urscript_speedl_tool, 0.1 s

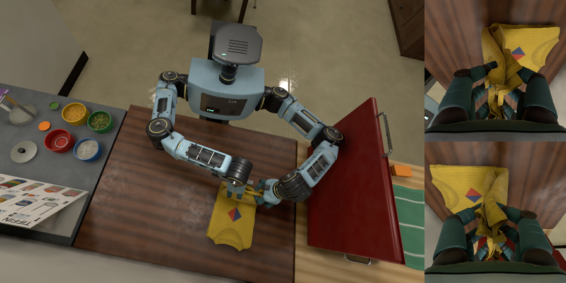R 177 797 137, 17 98 -4, 26 0 97, 3, tips 18 -18 129, 19 1 126, -19 7 129, -19 -12 129. L 273 797 112, -17 98 5, -26 0 -97, 2, tips 19 18 129, 19 0 125, -19 -8 130, -19 12 129. Base. Camera 1783, 9 92 38, 99 -10 0

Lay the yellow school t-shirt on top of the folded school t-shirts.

speedl(in_tool([0.008, -0.037, 0.024, 0.00, 0.00, 0.00]), a=5) # right
rq_move(255) # right
set_thumb([0.000, 0.000, 0.000]) # right
set_index([0.000, 0.000, 0.000]) # right
set_middle([0.000, 0.000, 0.000]) # right
set_ring([0.000, 0.000, 0.000]) # right
speedl(in_tool([0.006, 0.036, 0.023, 0.00, 0.00, 0.00]), a=5) # left
rq_move(255) # left
set_thumb([0.000, 0.000, 0.000]) # left
set_index([0.000, 0.000, 0.000]) # left
set_middle([0.000, 0.000, 0.000]) # left
set_ring([0.000, 0.000, 0.000]) # left
set_base([0.000, 0.000, 0.00])
